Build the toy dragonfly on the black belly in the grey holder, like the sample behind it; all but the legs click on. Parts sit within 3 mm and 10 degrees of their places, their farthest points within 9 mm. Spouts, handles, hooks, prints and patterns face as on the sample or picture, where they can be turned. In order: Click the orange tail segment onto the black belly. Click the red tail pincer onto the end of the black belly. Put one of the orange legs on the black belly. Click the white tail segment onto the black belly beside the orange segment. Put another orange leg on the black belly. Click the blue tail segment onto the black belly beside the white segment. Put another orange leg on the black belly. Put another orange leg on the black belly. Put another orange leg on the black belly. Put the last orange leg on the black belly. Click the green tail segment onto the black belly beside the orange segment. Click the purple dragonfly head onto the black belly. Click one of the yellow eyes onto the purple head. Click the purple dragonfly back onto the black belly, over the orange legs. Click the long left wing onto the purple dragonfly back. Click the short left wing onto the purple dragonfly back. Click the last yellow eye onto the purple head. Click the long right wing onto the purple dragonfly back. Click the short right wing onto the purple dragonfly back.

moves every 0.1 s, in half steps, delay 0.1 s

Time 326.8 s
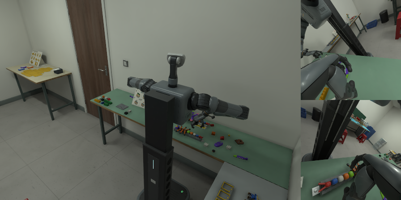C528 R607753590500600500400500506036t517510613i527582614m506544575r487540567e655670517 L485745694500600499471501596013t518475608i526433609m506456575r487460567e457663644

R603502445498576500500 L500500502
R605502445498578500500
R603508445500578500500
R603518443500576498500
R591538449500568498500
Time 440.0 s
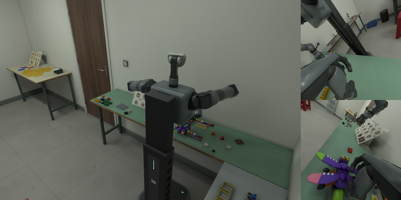C528 R582761608500600500446500584011t517527607i526566609m506543575r487540566e647648558 L486745693500600500470500596013t517474608i526433609m506456575r487459567e457671639

Rt500503500i499495500
Ri499495500
Rt500502500i499495500
Rt500502500i499495500
Rt500503500i499495500
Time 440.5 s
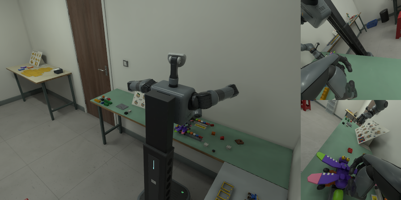C528 R582761608500600500446500584003t517531608i525557609m506543575r487540566e647648558 L486745693500600500470500596013t517474608i526433609m506456575r487459567e457671639

Rt500503500i499495500
Rt500504500i499495500
Rt500504500
Rt500504500
Rt500504500
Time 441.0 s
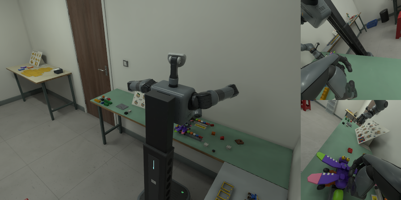C528 R582761608500600500446500584000t517536608i524551609m506543575r487540566e647648558 L486745693500600500470500596013t517474608i526433609m506456575r487459567e457671639

R502500498t500505500
Rt500505500
R502500496t500501499i500499499
Rt501502498i500497498m500500499r500500499
R502500498502500500500m500500497r500500497
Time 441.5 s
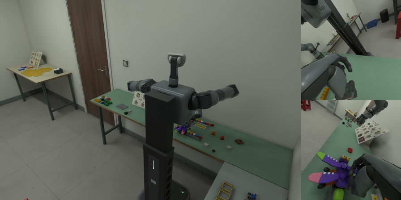C528 R583761608500600500446500584000t517539608i524551609m506543575r487540566e647648558 L486745693500600500470500596013t517474608i526433609m506456575r487459567e457671639

hold
R500502498m500500497r500500497
Rm500500497r500501498
R500506500r500501498
R500512500e504514494
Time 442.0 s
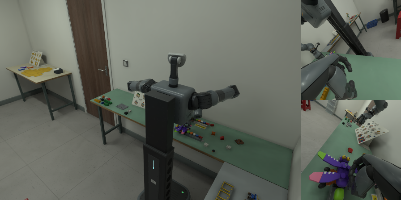C528 R583762607500600500446500584000t517539607i524550609m506544570r487540562e648649556 L486745693500600500470500596013t517474608i526433609m506456575r487459567e457671639

R500516500e504522492
R500516498e504520492
Rt501505499i500495498e502518494
Rt501508497i499493496m500501498r500501498
Rt501509497i499492496m500500497r500500497
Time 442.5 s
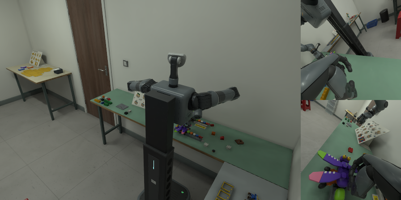C528 R582763608500600501445499584000t517539606i524549607m506543569r487541562e648652555 L486744693500600500470500596013t517474608i526433609m506456575r487459567e457671639

R502514498r500500497
Rm500500497r500501497
R502520496t502508498r500501498
R502528496m500501498
R502534494m500501498r500501499
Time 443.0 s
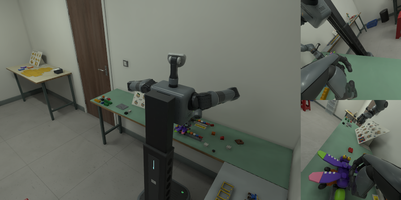C528 R582763608499600501446499584000t516540605i524548607m506544565r487542557e648652555 L486744693500600500470500596013t517474608i526433609m506456575r487459567e457671639

R502540494
hold
R502502504500500500500
hold
hold
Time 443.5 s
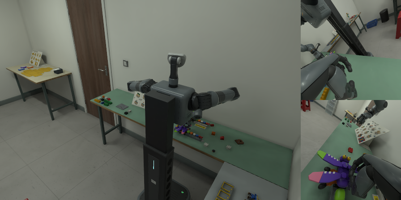C528 R582763608499600501446498584000t516540606i524549607m506545563r486543557e648652555 L486745693500600500470500596013t517474608i526433609m506456575r487459567e457671639

hold
hold
R500478498
R500446498t502503501i500499501m500500501r500499501
R506414500500502500500t501488510i501515511m500499505r500499505
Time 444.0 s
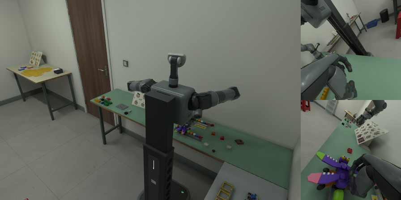C528 R582760608499600502446498584000t516541606i524548608m506545563r486543557e649651555 L486745693500600500470500596013t517474608i526433609m506456575r487459567e457671639

R512396494500506500500t500471514i503533515m500500508r500496507
R528384488498512500500t499468513i503538513m500501508r500498507
R546382479498520500500t501474507m500500506r500499506
R574402469498532500500t501485503m500499504
R599432459498542500500t501493501m500499503
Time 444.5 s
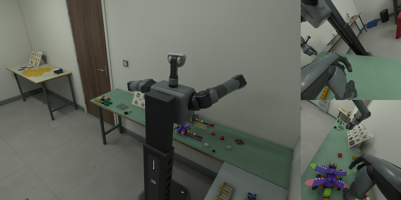C528 R593730604499600501459498591043t517507622i527588624m506544573r487540566e651620540 L486745693500600500470500596013t517474608i526433609m506456575r487459567e457671639

R617464453498548500500
R623488448500550500500
R625500448500552500500e508520368
R627502448498554498500e500534362
R625500448496554498500e488540372
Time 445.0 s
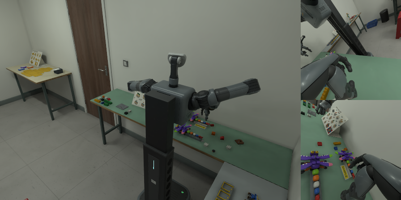C528 R622725592499600502500498600046t517504623i527589624m506544575r487540567e654618512 L486744693500600500470500596013t517474608i526433609m506456575r487459567e457671639

R627500446498554498500
R627502446498554500500
R627500448500552500500
R625500450498552498500
R625500450498552498500
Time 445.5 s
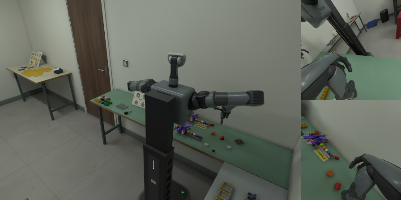C528 R656725578500600501548500588046t517504623i527589624m506544575r487540567e648625485 L486744693500600500470500596013t517474608i526433609m506456575r487459567e457671639

R625500450500552500500
R623500448500552500500
R609500455498546498500
R594500463498540498500
R576500471500532498500
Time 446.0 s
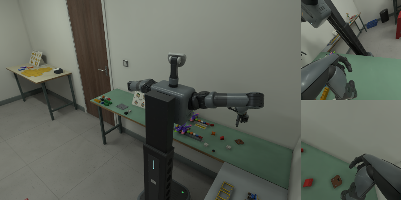C528 R687725565500600500582500558046t517504623i527589624m506544575r487540567e646626480 L486744693500600500470500596013t517474608i526433609m506456575r487459567e457671639

R556498479500524498500
R530498488
R508500496500504500500
R500500498
hold
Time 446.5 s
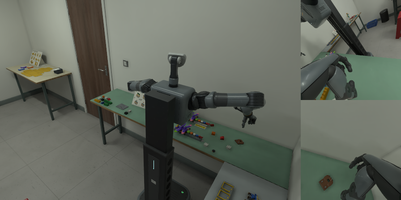C528 R697725561500600500589500545046t517504623i527589624m506544575r487540567e647626482 L486744693500600500470500596013t517474608i526433609m506456575r487459567e457671639

Lt500503500i500498500
Lt500508500i501492499
Lt500513503i501487503
Lt500517511i501483511
Lt500514514i501488514
hold
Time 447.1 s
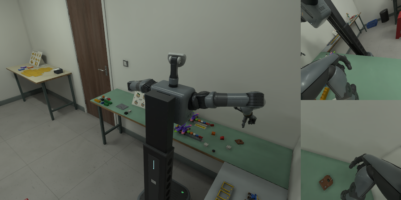C528 R697725560500600500589500545046t517504623i527589624m506544575r487540567e647626482 L486745693500600500470500596036t517489614i527417617m506456575r487459567e457671639

Lt500504505i500497504
Lt500502501i500498501
Lt500501501
Lt500501500
hold
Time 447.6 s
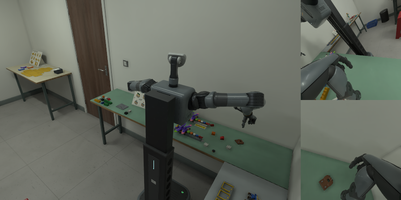C528 R697725560500600500589500545046t517504623i527589624m506544575r487540567e647626482 L486745693500600500470500596046t517496623i527411624m506456575r487459567e457671639

hold
hold
hold
hold
hold
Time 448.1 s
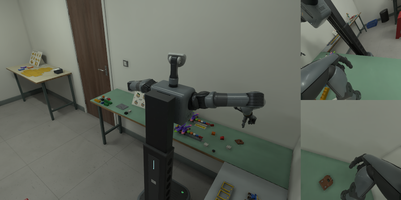C528 R697725560500600500589500545046t517504623i527589624m506544575r487540567e647626482 L486745693500600500470500596046t517496622i527411624m506456575r487459567e457671639

hold
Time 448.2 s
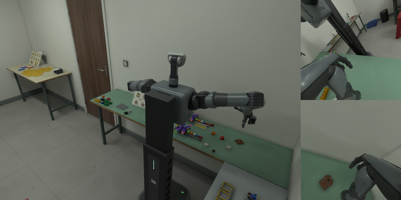C528 R697725560500600500589500545046t517504623i527589624m506544575r487540567e647626482 L486745693500600500470500596046t517496622i527411624m506456575r487459567e457671639

hold
hold
hold
hold
hold
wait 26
done
